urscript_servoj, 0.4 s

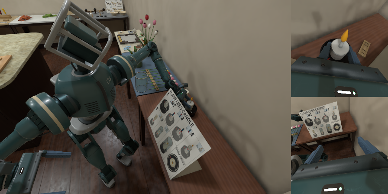R joints -38 54 76 139 -57 75 -26, 288 -298 336, 56 68 -48, 78 -63 2, 110. L joints 49 98 -88 115 -9 -25 -77, 433 495 89, 82 12 -56, 15 -99 -1, 50. Torso joints 397. Base. Camera 591 -271 817, -44 59 -68, 80 60 1
servoj([-0.6678, 0.9417, 1.3218, 2.4254, -1.0006, 1.3151, -0.4543]) # right
rq_move(0) # right
servoj([0.8610, 1.7086, -1.5288, 2.0095, -0.1581, -0.4306, -1.3358]) # left
rq_move(139) # left
set_torso([0.397])
set_base([0.000, 0.000, 0.0000])

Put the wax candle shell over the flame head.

rq_move(93) # left
set_base([0.000, 0.000, -0.0003])
